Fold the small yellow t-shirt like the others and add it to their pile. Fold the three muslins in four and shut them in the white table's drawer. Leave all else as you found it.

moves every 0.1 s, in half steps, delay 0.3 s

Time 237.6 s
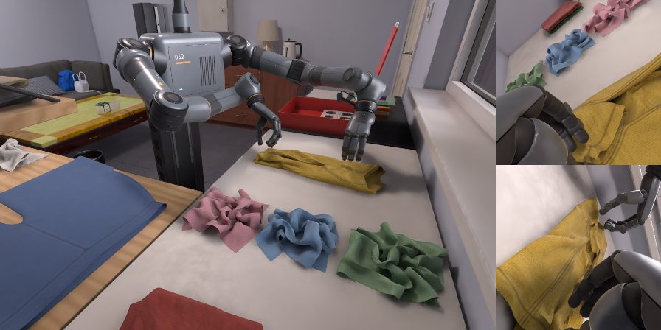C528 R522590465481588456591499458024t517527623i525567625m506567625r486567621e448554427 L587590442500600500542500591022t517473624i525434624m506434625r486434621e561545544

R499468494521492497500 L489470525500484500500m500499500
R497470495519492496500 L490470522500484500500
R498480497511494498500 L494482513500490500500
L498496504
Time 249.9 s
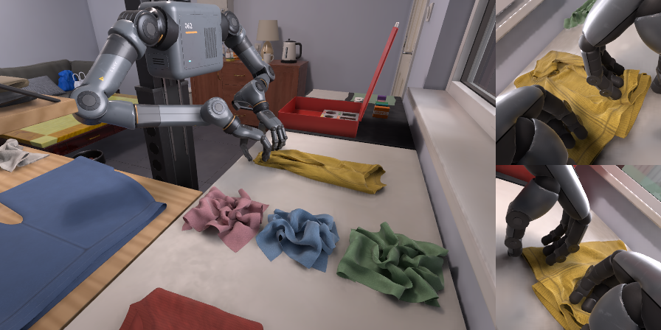C528 R514603458518598500598482502033t516522623i526572625m506571625r485572621e397550429 L528604482505600493434509575033t516478624i526429625m506428625r485428621e526557593

R502506499t501505500i500497500r501494500 L503508498t501495500i500502500r501506500
R503506501t502514498i499493499m500496499 Lt502488498i500506499m500504499
R504508500t503525493i499487497m500493498r500495500 L505508497t503476494i499512497m500506498
R506504499t503525492i499485496m500491498r500496500 L505506497t503474492i499514497m500508498r500503500
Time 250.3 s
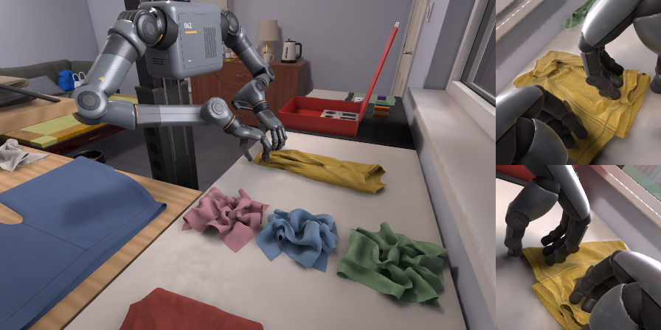C528 R514603458518598500598483502031t516523624i526570625m506570625r485570621e398550429 L528605482505600493434508575032t516478623i526430624m506430625r485431621e526557593

R504502500t502523490i499484495m500491497r500496500 L503502498t503472488i499516495m500510497r500503500
R502504499t501513494m500493498r500496500 L502500499t502483492i499512496m500508498r500504500
R502504499t501510496i499490497r500496500 L502502496t502488495i499510497r500504500
R503506501t501511496i499489497m500494499r500496500 L502504496t502492497m500504500r500504500
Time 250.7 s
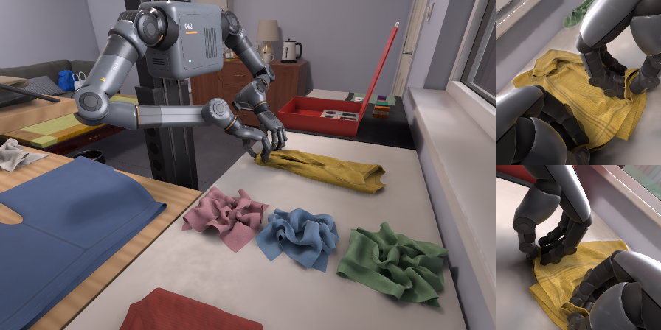C528 R515604458518598500598482502001t518544618i525560623m506563623r486564621e398551429 L529605482505600494434508575000t518455618i525441622m506438622r486436621e526557593

R504506500 L503508498t501493498i499509498r500504500
Rt502513495i499488496m500493499r500497500 L503508498r500504500
R503506498i499488496r500497500 L503508498t501493498m500503499
Rt502516493i499486495m500492498r500497500 L505508497t502490496i499511496m500504499r500502500
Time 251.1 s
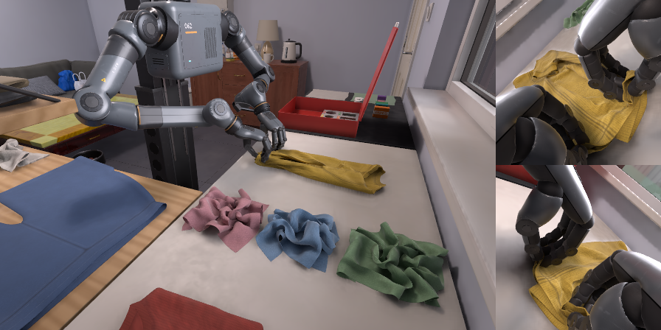C528 R516604458518598500598482502000t518544619i525560623m506561623r486560621e399551429 L529605481506600493434509575000t518454618i525441623m506441623r486441621e526558592

R503508498t502520491i499483494m500491497r500497500 Lt502486494i499513495m500506498
R506508499t503521489i499482493m500491496 L503508498t503482492i499516494m500507498r500501500
R506506499t503523488i498481492m500490496r500498500 L505508497t503480490i499517493m500507497r500501500
Rt503524488r500498500 L505508497t503479489i498519493m500508497r500502500
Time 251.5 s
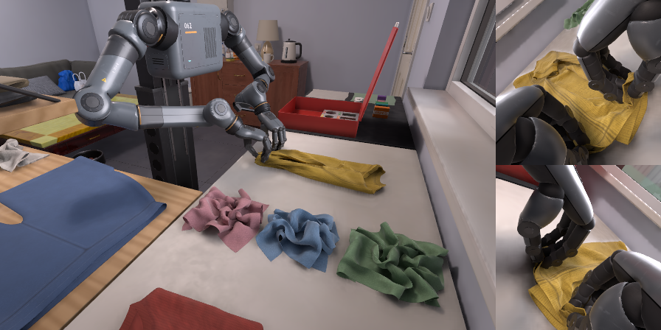C528 R516604458518598500598482502000t518544620i525559624m506559624r487557621e399551429 L529605481506600493434509575000t518454619i525441624m506442623r487444621e526558592

R503506498i498480492 L505508497t504478488i498519492
R503508498t503524487m500490495r500498499 Lm500509497
R503508498t503525487 Li498520491m500509496r500501500
R503506498i498479491m500489495r500498500 Lt504477487r500501500
